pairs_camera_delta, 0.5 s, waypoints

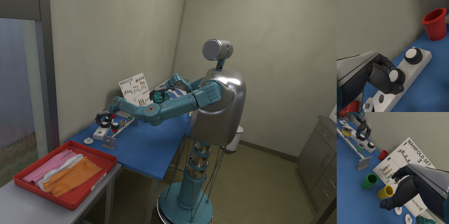R -88 -89 1498, -23 88 42, -96 -27 4, 75, tips 15 2 124, 21 92 125, 4 92 125. L -424 82 1286, -19 89 42, 94 28 -17, 47, tips 15 -12 125, 22 -76 125, 4 -72 126. Base. Camera 724, 17 -89 -41

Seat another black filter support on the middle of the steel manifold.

R: position x=+0 y=+0 z=+0 thumb thumb_x=+0 thumb_y=+0 thumb_z=+0 index index_x=+0 index_y=+0 index_z=+0 middle middle_x=+0 middle_y=+0 middle_z=+0 | L: position x=+0 y=+0 z=+0 grip=-19 thumb thumb_x=+2 thumb_y=-31 thumb_z=-6 index index_x=-1 index_y=+20 index_z=-4 middle middle_x=+1 middle_y=+9 middle_z=-3 | base forward=+0 left=+0 turn_left=+0.0
